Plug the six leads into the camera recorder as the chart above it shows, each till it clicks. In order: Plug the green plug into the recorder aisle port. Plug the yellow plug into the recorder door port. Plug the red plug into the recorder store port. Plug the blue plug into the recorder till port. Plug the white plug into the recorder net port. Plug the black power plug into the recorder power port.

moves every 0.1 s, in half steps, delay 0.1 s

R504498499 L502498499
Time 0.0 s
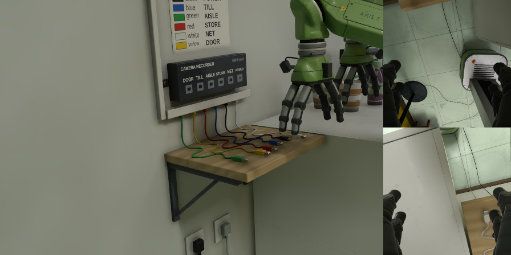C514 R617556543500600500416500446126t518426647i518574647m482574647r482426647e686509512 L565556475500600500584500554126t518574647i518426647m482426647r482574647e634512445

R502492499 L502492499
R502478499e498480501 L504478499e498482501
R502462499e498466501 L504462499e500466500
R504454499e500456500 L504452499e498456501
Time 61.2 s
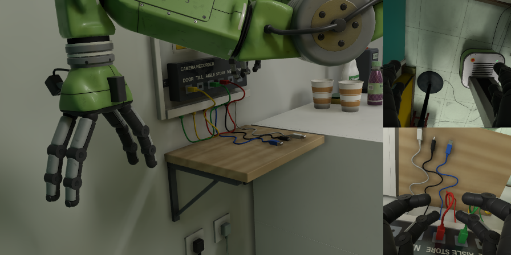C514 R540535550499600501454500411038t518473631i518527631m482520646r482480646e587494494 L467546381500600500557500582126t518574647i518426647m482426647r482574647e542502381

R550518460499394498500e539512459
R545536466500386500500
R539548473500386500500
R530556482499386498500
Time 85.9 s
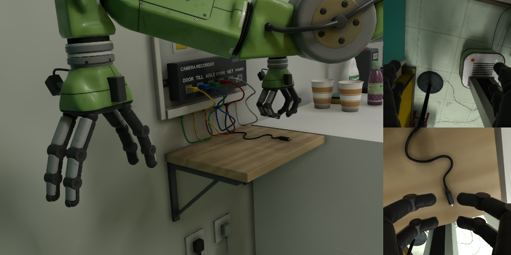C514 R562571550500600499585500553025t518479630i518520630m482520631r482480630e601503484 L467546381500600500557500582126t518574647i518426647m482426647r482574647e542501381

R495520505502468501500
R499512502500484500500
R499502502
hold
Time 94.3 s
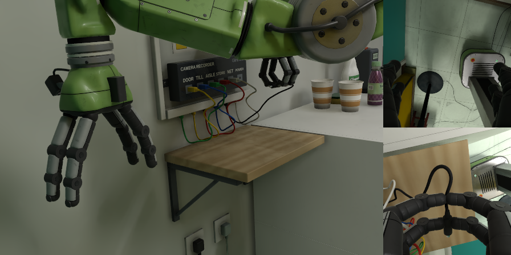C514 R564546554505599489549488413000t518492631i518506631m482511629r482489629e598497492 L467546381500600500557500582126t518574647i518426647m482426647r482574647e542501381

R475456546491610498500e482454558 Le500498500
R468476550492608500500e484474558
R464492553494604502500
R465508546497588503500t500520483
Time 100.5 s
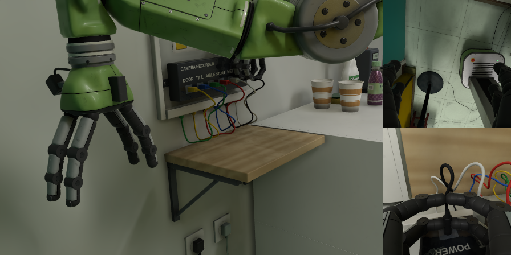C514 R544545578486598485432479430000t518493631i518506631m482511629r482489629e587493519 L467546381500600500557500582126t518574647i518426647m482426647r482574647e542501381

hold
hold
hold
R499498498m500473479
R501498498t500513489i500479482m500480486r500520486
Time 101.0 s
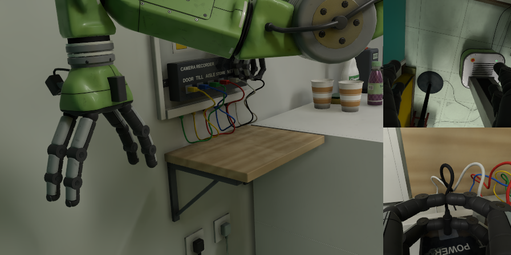C514 R544545578486598485432480430000t518493631i518506631m482511629r482489629e587493518 L467546381500600500557500582126t518574647i518426647m482426647r482574647e542501381

Rt500500496i500497494m500495496r500505496
Rt500490500i500511499m500507501r500493501
Rt500488501i500514500m500508502r500491502
R501498496t500490502i500516502m500509502r500491502
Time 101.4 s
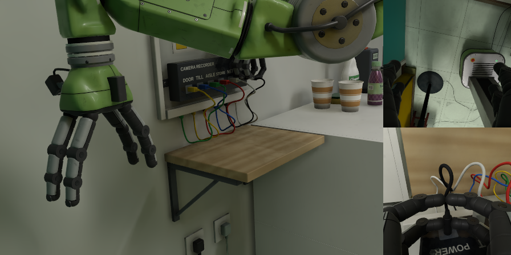C514 R544544578486598486432480429001t518490629i518507629m482512629r482488629e587493518 L467546381500600500557500582126t518574647i518426647m482426647r482574647e542501381

R503490495t500496500i500507501m500505501r500495501
R506478492i500501500m500501500r500499500
R515460486
R526452474t500501500
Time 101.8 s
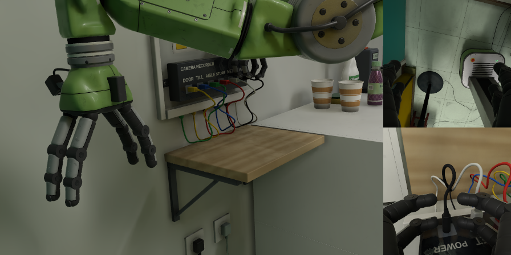C514 R544543577486598486432480429024t518480630i518520631m482520631r482480631e587493518 L467546382500600500557500582126t518574647i518426647m482426647r482574647e542501381

R536450464503500497500r500501500
R544458453506500492500
R548470448510500489500
R552480445511500487500
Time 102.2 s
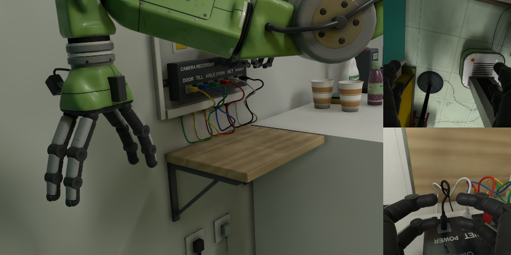C514 R551533571488599488432483429022t518481630i518519630m482519631r482481631e591491511 L467546382500600500557500582126t518574647i518426647m482426647r482574647e542501381

R552490445511500487500
R549494450511500487500
R537500461509500487500e520494449 Le498502501
R524502475506500490500e512496466
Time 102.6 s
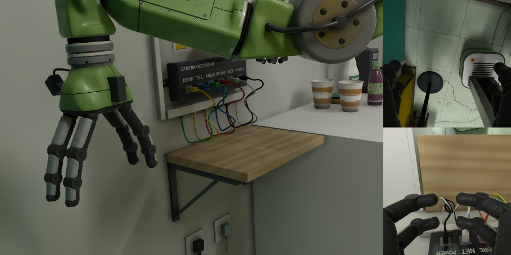C514 R562531561496600497431495428022t518481630i518519630m482519631r482481631e597493497 L467546381500600500557500582126t518574647i518426647m482426647r482574647e542501381

R513502486
hold
hold
hold
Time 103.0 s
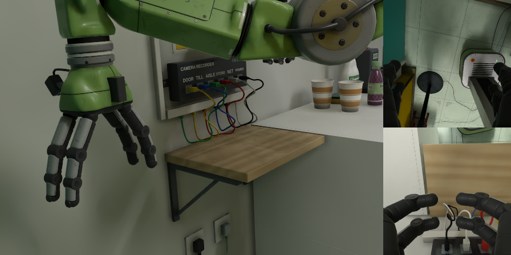C514 R565531557500600500430500428022t518481630i518519630m482519631r482481631e599492492 L467546381500600500557500582126t518574647i518426647m482426647r482574647e542501381

hold
hold
Rt500494500i500506500m500505500r500494500
Rt500488500i500511500m500511500r500489500
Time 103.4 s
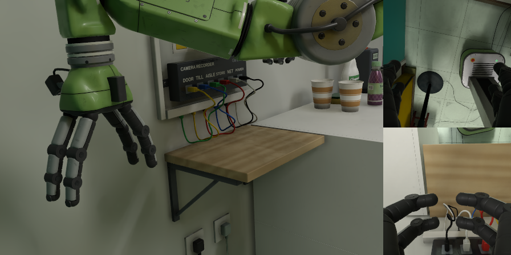C514 R565531557500600500431500428022t518481630i518519630m482519631r482481631e599492492 L467546381500600500557500582126t518574647i518426647m482426647r482574647e542501381

Rt500485504i500516505m500516505r500484505
Rt500486510i500515512m500518513r500482513
Rt500484515i500517514m500517514r500483514
Rt500485511i500518510m500518510r500482510
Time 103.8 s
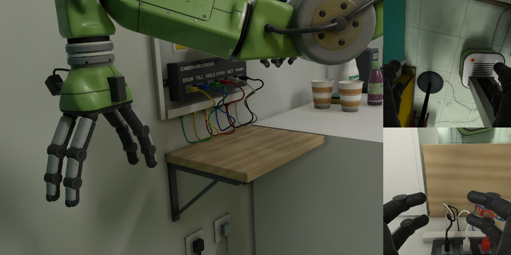C514 R565531557500600500431500428058t518463638i518537639m482539640r482462640e599492492 L467546381500600500557500582126t518574647i518426647m482426647r482574647e542501381

Rt500484505i500519505m500517504r500483504
Rt500481501i500518501m500517501r500482501
Rt500480500i500518500m500518500r500482500
Rt500482500i500517500m500517500r500483500
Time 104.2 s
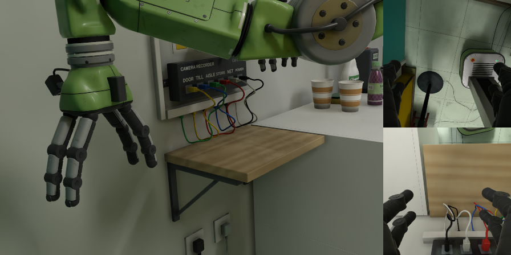C514 R565531557500600500431500428103t518441647i518560646m482560647r482440647e599492492 L467546381500600500557500582126t518574647i518426647m482426647r482574647e542501381

Rt500488500i500511500
hold
Rt500499500
hold
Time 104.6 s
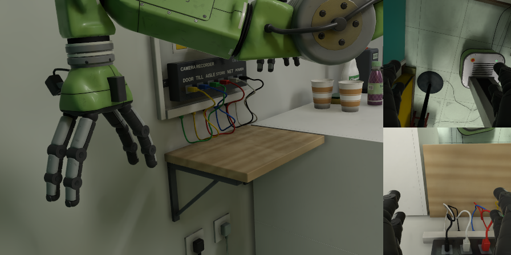C514 R565531557500600500431500428126t518425647i518574646m482574647r482425647e599492492 L467546381500600500557500582126t518574647i518426647m482426647r482574647e542501381

hold
hold
hold
hold
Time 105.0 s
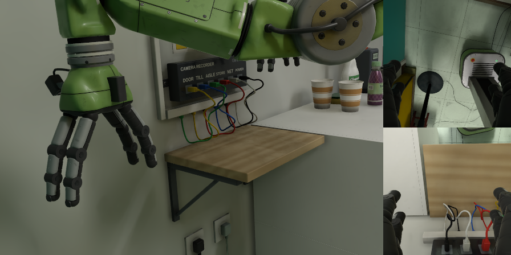C514 R565531557500600500431500428126t518426647i518574646m482574647r482425647e599492492 L467546381500600500557500582126t518574647i518426647m482426647r482574647e542501381

hold
hold
hold
hold
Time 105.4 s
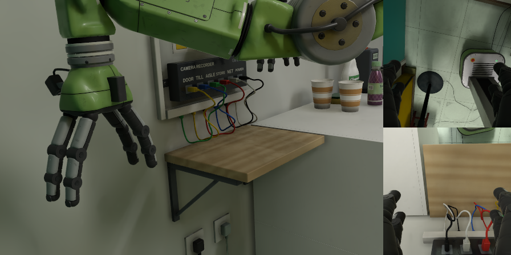C514 R565531557500600500431500428126t518426647i518574646m482574647r482425647e599492492 L467546381500600500557500582126t518574647i518426647m482426647r482574647e542501381

done
